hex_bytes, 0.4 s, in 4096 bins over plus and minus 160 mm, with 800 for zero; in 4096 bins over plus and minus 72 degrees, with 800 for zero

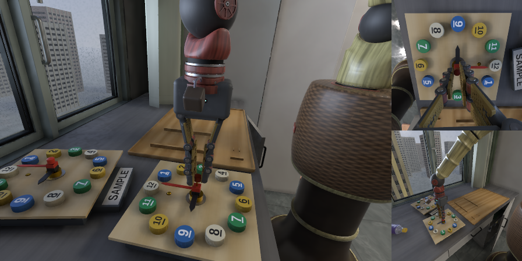R 18 225 323, 1 100 0, -99 1 15, 12. Base. Camera 334, 2 39 92, 100 -5 0

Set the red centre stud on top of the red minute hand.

8007FC85F800800800FFC800800800
